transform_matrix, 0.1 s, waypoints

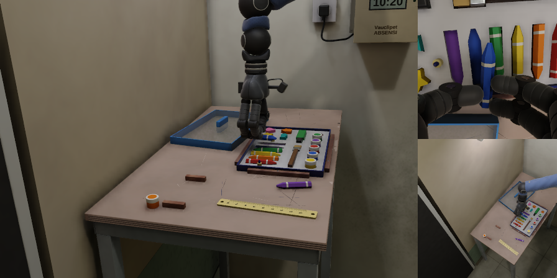R 693 -513 42, 0 9 -100, 15 98 8, 7, tips 0 -16 159, 15 13 160, -15 13 160. Base. Camera 464 622 437, 29 -90 -32, -96 -29 -5
matrix: -0.988 0.153 0.000 0.693 0.152 0.985 0.086 -0.513 0.013 0.085 -0.996 0.042; gripper: 0.007; thumb: 0.000 -0.016 0.159; index: 0.015 0.013 0.160; middle: -0.015 0.013 0.160
base: 0.000 0.000 0.000

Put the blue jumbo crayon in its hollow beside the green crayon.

matrix: -1.000 0.023 -0.007 0.675 0.022 0.995 0.093 -0.519 0.009 0.093 -0.996 0.026; gripper: 0.000; thumb: 0.000 -0.011 0.156; index: 0.015 0.009 0.158; middle: -0.015 0.009 0.158
base: 0.000 0.000 -0.001
